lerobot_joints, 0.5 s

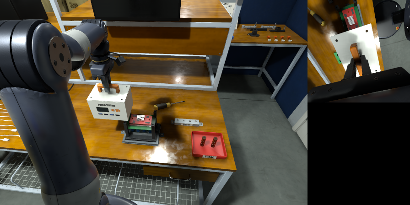R joints -9 24 75 1 82 -81, 501 77 296, -1 1 -100, -100 -1 1, 16. Torso joints 575. Base. Camera -9 -187 710, 72 11 -68, 13 -99 -3
{"j1.pos": -9.4, "j2.pos": 24.1, "j3.pos": 74.7, "j4.pos": 0.8, "j5.pos": 81.7, "j6.pos": -81.4, "grip.pos": 14, "t1.pos": 575.3, "forward.pos": 0.0, "left.pos": 0.0, "turn_left.pos": 0.0}

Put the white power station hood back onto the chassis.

{"j1.pos": 4.7, "j2.pos": 23.5, "j3.pos": 75.9, "j4.pos": 0.4, "j5.pos": 81.2, "j6.pos": -95.4, "grip.pos": 0, "t1.pos": 575.4, "forward.pos": -0.1, "left.pos": 0.0, "turn_left.pos": 0.0}
